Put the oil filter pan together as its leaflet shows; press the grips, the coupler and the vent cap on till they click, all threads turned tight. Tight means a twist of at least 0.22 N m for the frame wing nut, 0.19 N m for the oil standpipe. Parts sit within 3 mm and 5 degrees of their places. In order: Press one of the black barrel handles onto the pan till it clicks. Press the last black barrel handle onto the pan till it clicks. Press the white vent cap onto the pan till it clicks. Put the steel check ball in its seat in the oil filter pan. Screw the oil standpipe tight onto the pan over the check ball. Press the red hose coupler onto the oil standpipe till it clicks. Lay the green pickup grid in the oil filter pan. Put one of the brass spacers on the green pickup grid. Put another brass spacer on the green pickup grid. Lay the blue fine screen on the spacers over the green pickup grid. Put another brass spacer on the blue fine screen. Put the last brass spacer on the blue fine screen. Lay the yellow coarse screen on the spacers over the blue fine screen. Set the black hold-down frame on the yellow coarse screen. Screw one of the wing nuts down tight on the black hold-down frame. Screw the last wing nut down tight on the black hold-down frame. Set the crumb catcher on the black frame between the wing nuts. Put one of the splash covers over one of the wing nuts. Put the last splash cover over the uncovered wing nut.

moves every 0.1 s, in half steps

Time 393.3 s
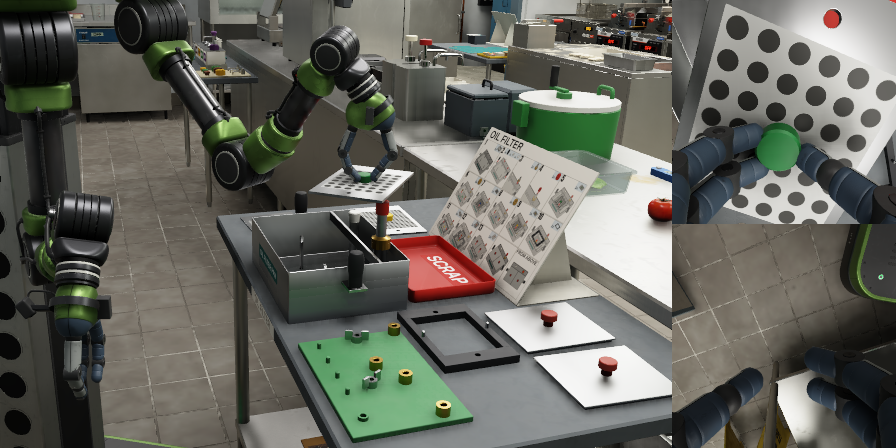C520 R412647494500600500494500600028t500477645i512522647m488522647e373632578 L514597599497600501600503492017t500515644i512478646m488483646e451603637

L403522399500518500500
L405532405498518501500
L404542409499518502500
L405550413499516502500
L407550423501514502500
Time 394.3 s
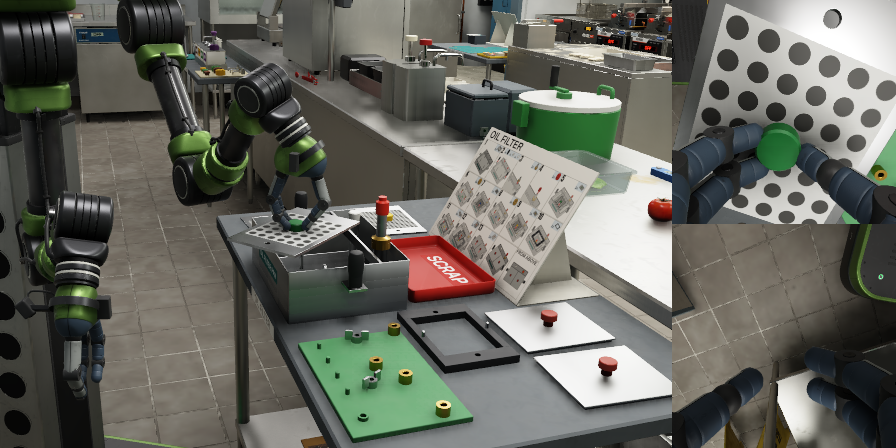C520 R412647494500600500494500600028t500477645i512522647m488522647e373632578 L485611570496600501597504474017t500515644i512478646m488483646e433609629

hold
hold
hold
L499496504
L500496506
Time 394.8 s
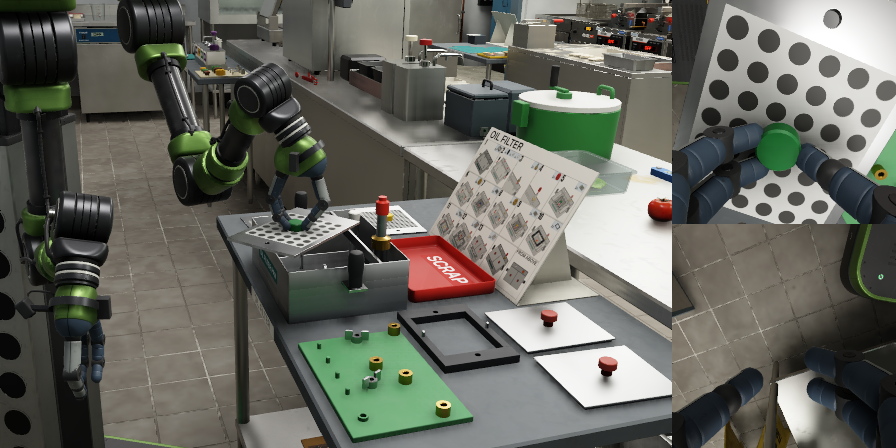C520 R412647494500600500494500600028t500477645i512522647m488522647e373632578 L485611570496600501597504474017t500515644i512478646m488483646e433609629

hold
hold
hold
L464516474500506500500
L431536448501512502500
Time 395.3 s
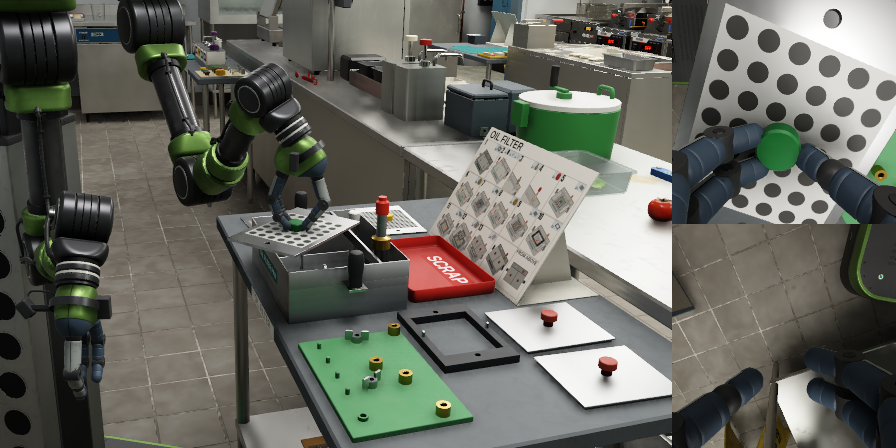C520 R412647494500600500494500600028t500477645i512522647m488522647e373632578 L484611570496600501596504474017t500516644i512478646m488483646e432609629

L402552426501516502500
L395556424500516500500
L401560429498514501500
L410568439498512501500
L431588456498510501500
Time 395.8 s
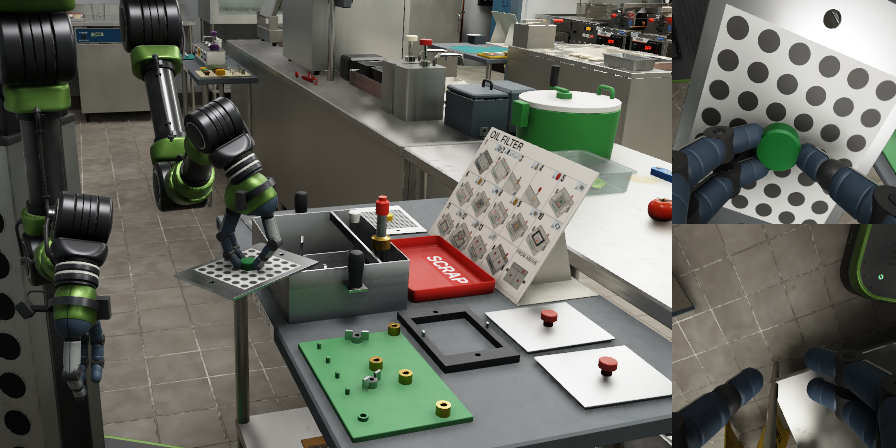C520 R412647494500600500494500600028t500477645i512522647m488522647e373632578 L464625553496600502593505463017t500515644i512478646m488483646e421613627

L451606471
L469602483500504500500
L481580490
L491546496
hold
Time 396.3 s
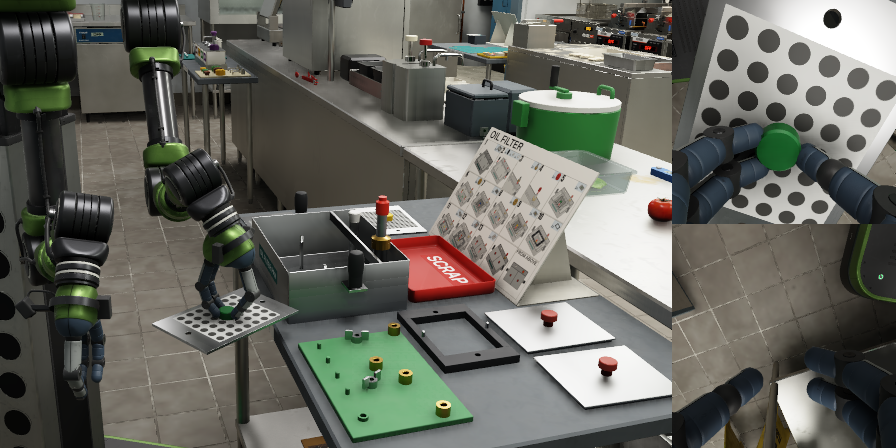C520 R412647494500600500494500600028t500477645i512522647m488522647e373632578 L457644549496600502592505460017t500515644i512478646m488483646e416617631

hold
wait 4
R499498504
hold
hold
hold
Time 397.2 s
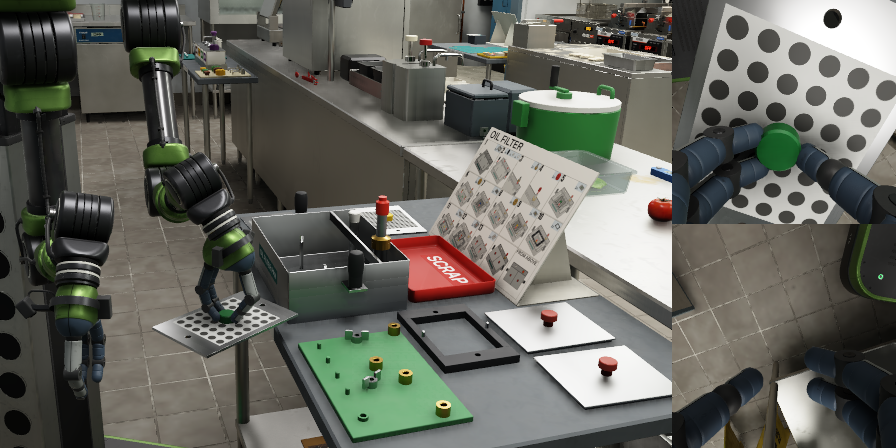C520 R412647494500600500494500600028t500477645i512522647m488522647e373632578 L457645549496600502592505460017t500515644i512478646m488483646e416617632

R499496502
R499490502e500492500 L499488502e502490499
R499476502e500478500 L499474502e502478499
R499460502e500462500 L499456502e502460499
R499444502e501452498 L499442502e503450497
R499434502e504448493 L499432502e503444495
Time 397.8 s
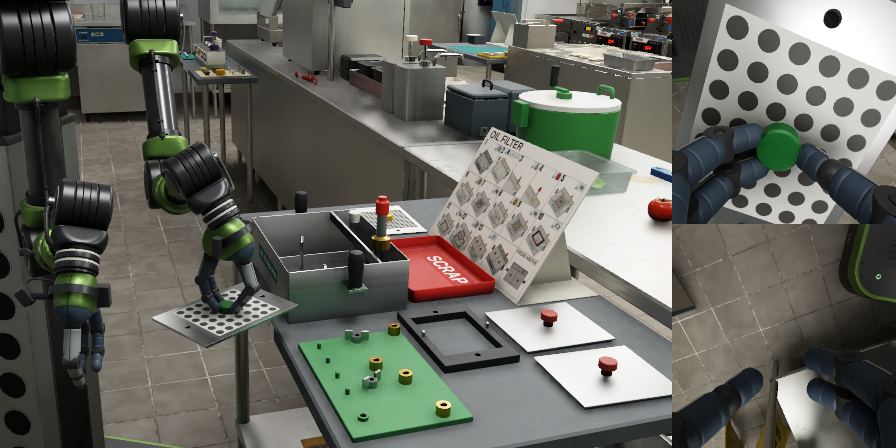C520 R412642495500600500494500600028t500477645i512522647m488522647e373627578 L457641549496600502592505460017t500515644i512478646m488483646e416611632

R499434502e504448493 L499432502e503444495
R499442502e503448497 L499438502e503446497
R497448503e500448500 L499444502e501446498
R497448503e500448500 L499444502t500487495i500514495e501446498
R497446503e500448500 L499444502e501446498
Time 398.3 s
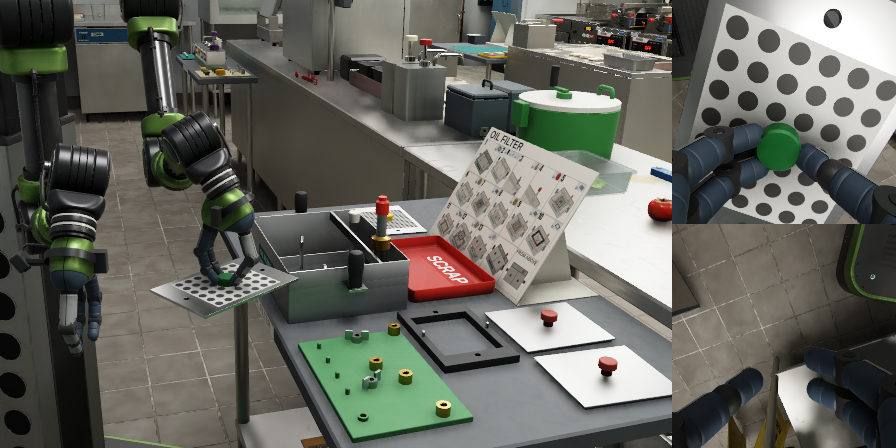C520 R412628494500600500494500600028t500477645i512522647m488522647e373615577 L457627549496600502592505460017t500516644i512478646m488483646e416600631

R499444502e501448498 L499442502e501446498
R499446502e501448498 L499444502e501446498
R499452502e500448500 L499448502e502448499
R499462502e496448507 L499460502e501450502
L499474504
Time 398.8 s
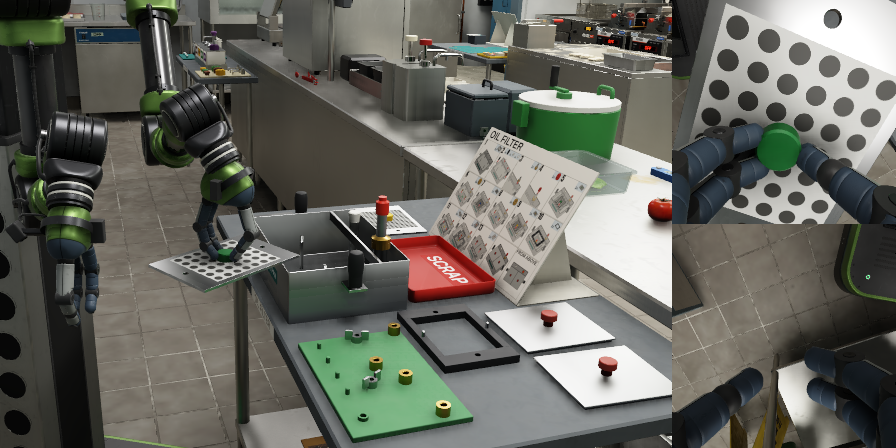C520 R412618494500600500494500600028t500477645i512522647m488522647e373604577 L457617548496600502592505460017t500516645i512479646m488484646e416589631

hold
hold
R499496502
L498494501
hold
